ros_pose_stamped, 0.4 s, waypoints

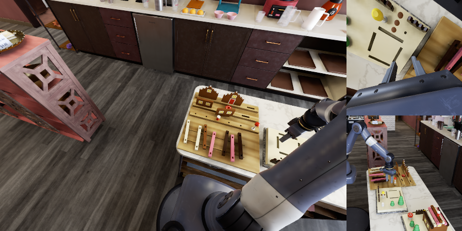R 489 -230 131, 0 -1 -100, -72 69 0, 42. Base. Camera 8 179 752, 53 21 -82, 37 -93 0
pose: {position: {x: 0.4887, y: -0.2299, z: 0.1311}, orientation: {x: 0.392, y: -0.920, z: 0.003, w: 0.004}}
gripper: {position: 0.0420}
base: {forward: 0.0000, left: 0.0000, turn_left: 0.000}

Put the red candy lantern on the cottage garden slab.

pose: {position: {x: 0.5572, y: -0.1150, z: 0.1194}, orientation: {x: 0.396, y: -0.918, z: 0.002, w: 0.001}}
base: {forward: -0.0001, left: -0.0001, turn_left: 0.000}
